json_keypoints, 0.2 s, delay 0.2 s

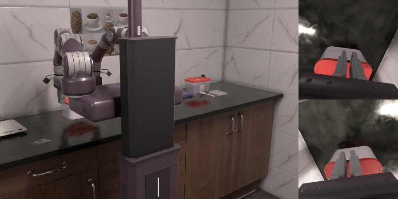R 608 -156 951, 8 1 -100, -100 0 -8, 13. L 608 52 953, 8 0 -100, 100 0 8, 13. Base. Camera -1080 702 1411, 77 -58 -25, -60 -80 0
{"right": {"points": [598.8, -157.2, 1070.6, 624.4, -156.3, 952.2, 591.2, -156.2, 949.7]}, "left": {"points": [598.2, 52.7, 1072.3, 624.7, 52.3, 954.1, 591.6, 52.3, 951.4]}, "base": [0.0, 0.0, 0.000]}

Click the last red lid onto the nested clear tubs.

{"right": {"points": [597.0, -153.5, 1083.0, 622.6, -150.3, 964.6, 589.7, -150.2, 962.1]}, "left": {"points": [596.0, 49.9, 1084.4, 623.1, 46.8, 966.4, 590.2, 46.9, 963.5]}, "base": [0.0, -0.1, 0.000]}
